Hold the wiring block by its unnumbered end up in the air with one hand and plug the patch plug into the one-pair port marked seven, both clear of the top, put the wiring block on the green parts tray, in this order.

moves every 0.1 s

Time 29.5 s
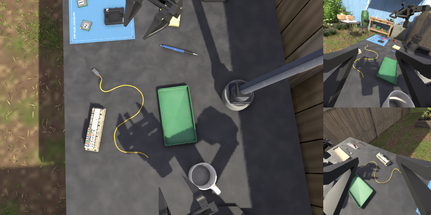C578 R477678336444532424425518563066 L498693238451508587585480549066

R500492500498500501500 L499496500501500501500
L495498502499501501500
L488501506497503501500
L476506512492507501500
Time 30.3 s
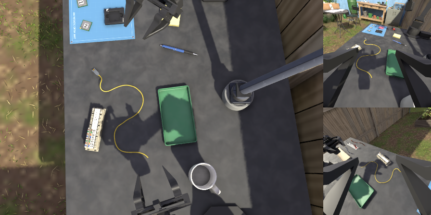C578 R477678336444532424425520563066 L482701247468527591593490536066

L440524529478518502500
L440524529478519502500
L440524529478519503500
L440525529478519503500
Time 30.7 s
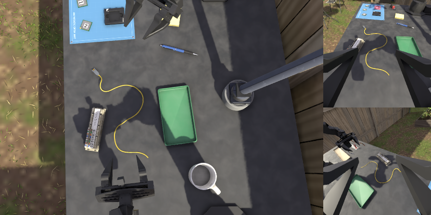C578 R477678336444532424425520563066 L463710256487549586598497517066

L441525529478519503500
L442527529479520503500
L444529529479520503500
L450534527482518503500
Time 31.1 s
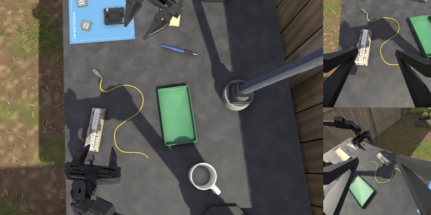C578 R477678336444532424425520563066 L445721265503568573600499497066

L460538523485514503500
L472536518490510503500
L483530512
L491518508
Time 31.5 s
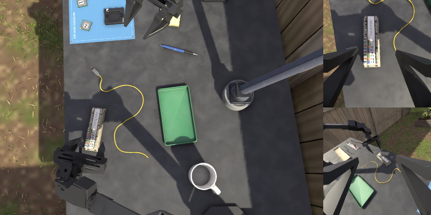C578 R477678336444532424425520563066 L437735270510576564599499486066

hold
hold
hold
L496493504
L494496504502498502500
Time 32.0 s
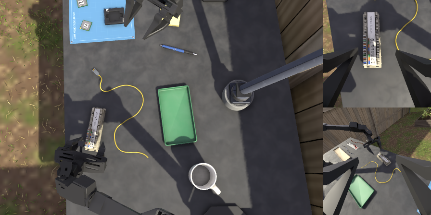C578 R477678336444532424425520563066 L437737270510577563599499486066

L492500505503496502500
L490508506504493501500
L489515507505492500500
L492519506
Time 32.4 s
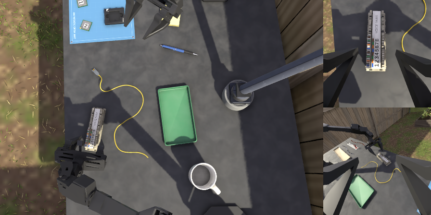C578 R477678336444532424425520563066 L434740271506575566600499491066

L494518506503496500500
L497514505
L499510505
L500505504
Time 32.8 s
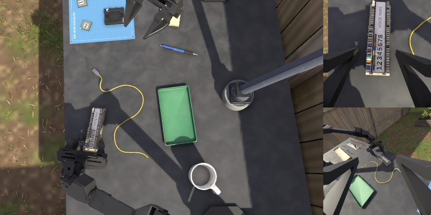C578 R477678336444532424425520563066 L433747273505574567600498495066

hold
hold
L499496503501500501460
L499495503501500501460
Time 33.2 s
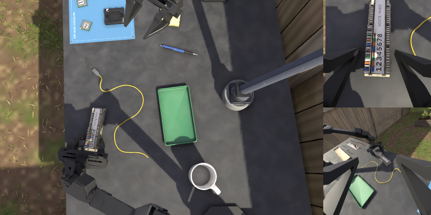C578 R477678336444532424425520563066 L433748273505574567600498495058

L499495503501500501460
L499495503501500501460
L499495503501500501460
L499495503501500501490
L499495503501500501490
L499495503501500501490
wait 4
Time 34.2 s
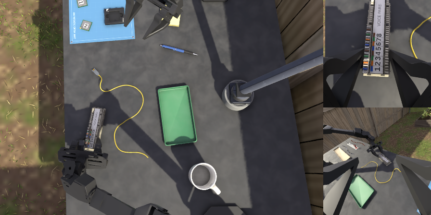C578 R477678336444532424425520563066 L433748273505574568600498495041

R501495499499501499494 L499487502
R503498496500502494500 L500477503
R505504493500505486500 L502459504501501501500
R508509488502507481500 L506441506502503502500
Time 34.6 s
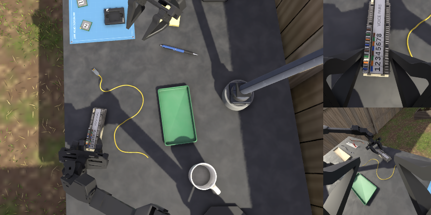C578 R478680336445537425429526565060 L435747272507574567600495495041

R509512486502512478500 L517428513506508504500
R509515485502516477500 L531425521510513505500
R509516484500521480500 L547433527512517503500
R508517484499524483500 L558443531513519502500
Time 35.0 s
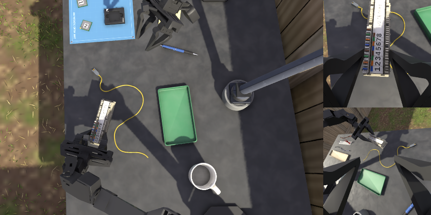C578 R482689331445556438457545578060 L445729277516569571598496481041

R509517483495526488500 L562451532513520501500
R509516483492527492500 L559456529513519501500
R509515482487526497500 L548461523511515501500
R508514481483524500500 L536467516509511501500
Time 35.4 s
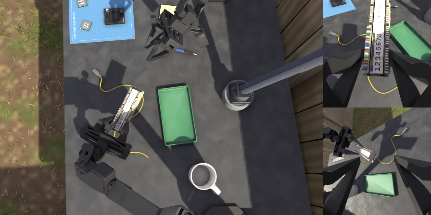C578 R485697326435559452492558581060 L463721286532561573592497462041

R507510482482518503500 L521473510
R505506488488509504500
R502501494
hold
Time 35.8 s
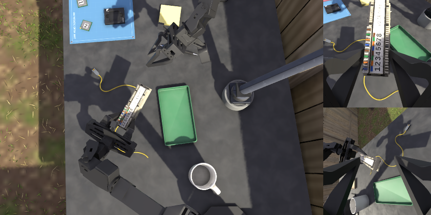C578 R487700322428551453500568573060 L466719287535559573591497458041

hold
hold
R499498498496500501500 L497482501
R498501495492500500500 L492482501
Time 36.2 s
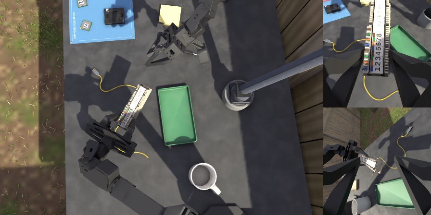C578 R487700322428550452500569572060 L466719287535559573591497458041

R497506491485500499500 L485482501
R495510489481500498500 L478484501
R493513488478500498500 L477490500
R493514487477499498500 L479491500
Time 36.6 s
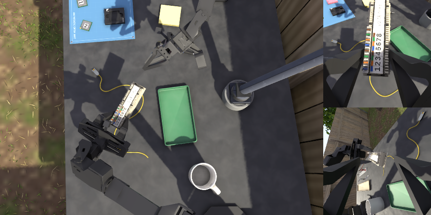C578 R486704319429543445505582557060 L462717288535558573591499458041

R493515486476499499500
R493515485476499499500 L492491501
R491515482476499500500
R488513481478498501500
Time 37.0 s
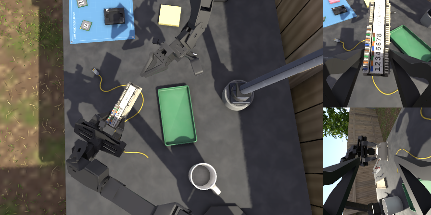C578 R483711314430527434511596526060 L459717287535558573591499458041

R486509481484498502500
R485505483
R488498486
hold
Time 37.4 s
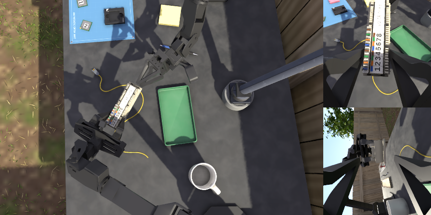C578 R479715310431520431510598519060 L459717287535558573591499458041

hold
hold
R492493491499500500500
R487497484500500500500
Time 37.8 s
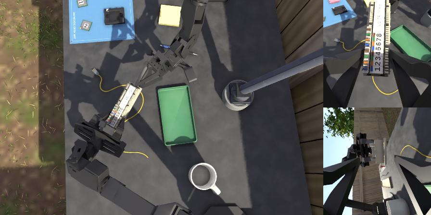C578 R478715308431521431510598519060 L459717287535558573591499458041

R479500475501500500500
R473502471
R473500472
R477498478499501501500
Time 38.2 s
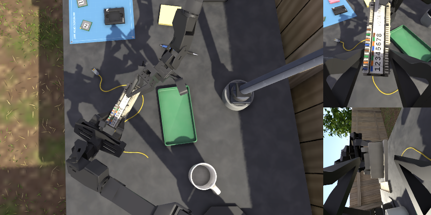C578 R471719300431523431511597521060 L459717287535558573591499458041

R485494485
hold
hold
R497490497498500501460
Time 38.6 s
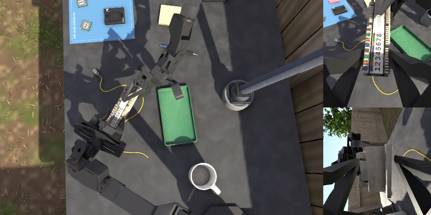C578 R469719298431523432510597522060 L459717287535558573591499458041

R497490497498500501460
R497490497498500501460
R497490498498500501460
R497490498498500501463
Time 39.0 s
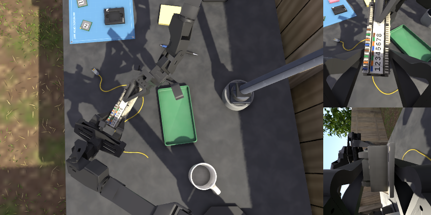C578 R469719298431523431511597522027 L459717287535559573591499458041

L497490501502500501500
hold
hold
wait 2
L497490501502499501525
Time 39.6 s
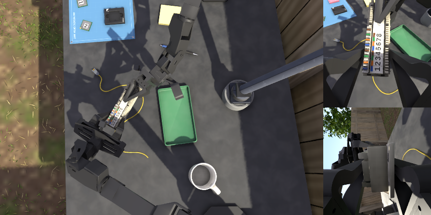C578 R469719298431523432512597521026 L459717287535558573591499458041

hold
R497491498499500502500
L497491501
hold
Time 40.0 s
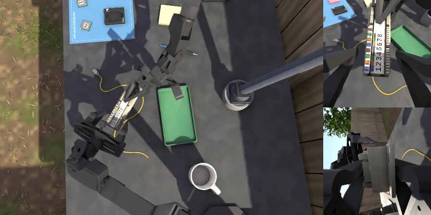C578 R469719298431523432511597522026 L459717288535558573591499458066

hold
L495489497
L492484491
L486479485501501504500
L480474481500504509500
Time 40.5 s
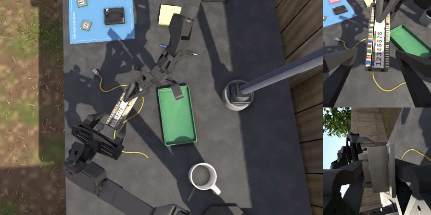C578 R469719298431523432511597522026 L457715285535559573590499457066

L478474486499508516500
L480481497498513522500
R499490502 L484490509497516527500
R501490508 L488496518497518529500
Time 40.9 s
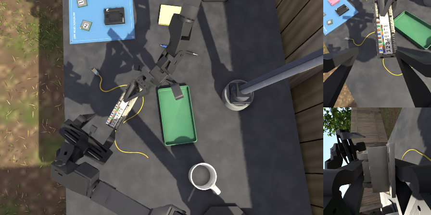C578 R469720298431524432511597522026 L451712283530568567582517445066

R505490521 L491498525497519530500
R509486534496500502500 L490499527497518530500
R512478546 L489499527496517530500
R514476555494501503500 L488499527496517531500
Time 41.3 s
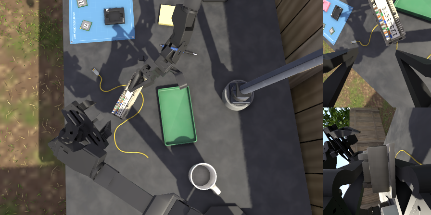C578 R473722309431525432512597523026 L448714291520579558560537429066

R516478560 L488499528496517531500
R518480563495501503500 L488499529497518531500
R519482563495500503500 L489499530497518531500
R519484564 L489499530497518531500
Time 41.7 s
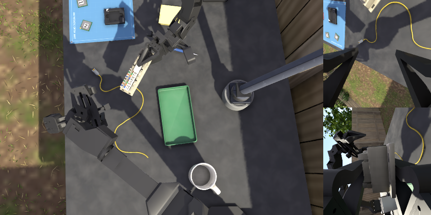C578 R479720329431523431512597521026 L445717299504586551529548417066

R519486562496500503500 L489499530497517530500
R518487559496500503500 L489498530497517530500
R516489550 L489498530497517531500
R513490539 L488498530497518531500
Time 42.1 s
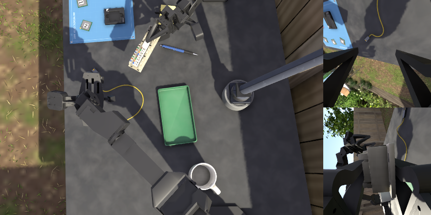C578 R485719347431521431511598519026 L442720308485587548496548412066

R508491526 L489498530498518531500
R504491514497500502500 L489499531498518530500
R501491506 L488500531498517531466
L490504530497517530500
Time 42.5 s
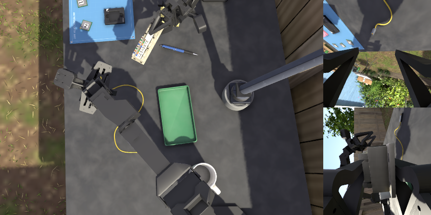C578 R487719352431521431510598519026 L439722317467581549464537415060

L491505531496517530500
L491506531496518530500
L491511530497517528500
L491518528498515525500
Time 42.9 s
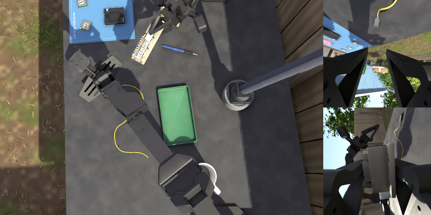C578 R487719352431521431510598519026 L436727327453571553439518423032

L492524522499511519500
L494524515
L496517509500503506500
hold
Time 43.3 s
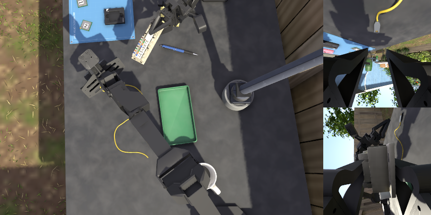C578 R487719352431521431510598519026 L434737330449566555432508427032

hold
L499491504
hold
L499494507503501502500
L498500511
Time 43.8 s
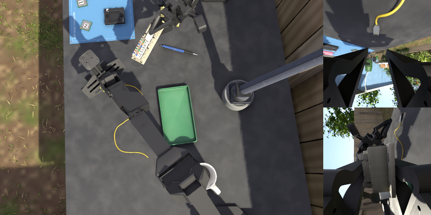C578 R487719352431521431510598519026 L434738330449566555432508427032

L498507514504501503500
L498510515
L498509515504502503500
L498506512
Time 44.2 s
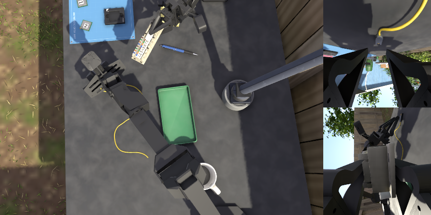C578 R487719352431521431510598519026 L434746333449565556431508428032

L497500510
hold
hold
hold
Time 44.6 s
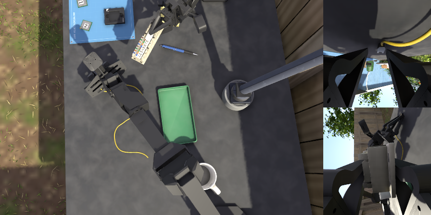C578 R487719352431521431510598519026 L433749334450565557431508429032

hold
L495488501502500502500
L493489497501499501468
hold
L493490497500499500500
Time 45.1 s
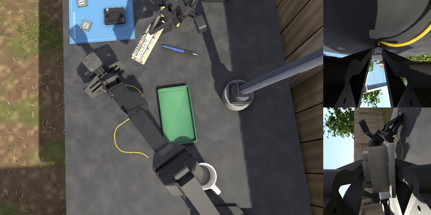C578 R487719352431521431510598519026 L433749333449566556431508428012

hold
L496489500501500501500
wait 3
L495480501
L496470500502499501500
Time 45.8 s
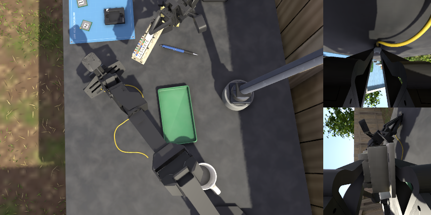C578 R487719352431521431510598519026 L433749333450566556431508428011

L497454496503496497500
L499438492504493491500
L500427488506488485500
L501423484509485480500
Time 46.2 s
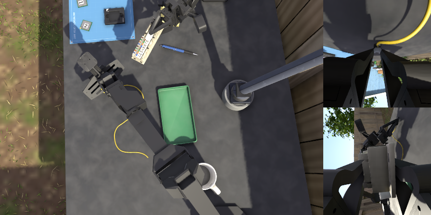C578 R487719352431521431510598519026 L434744330455573551437514424011

L503430480509482477500
R499491498 L505436478509482475500
R496491492 L506440478509482475500
R493491483 L507441478509482475500
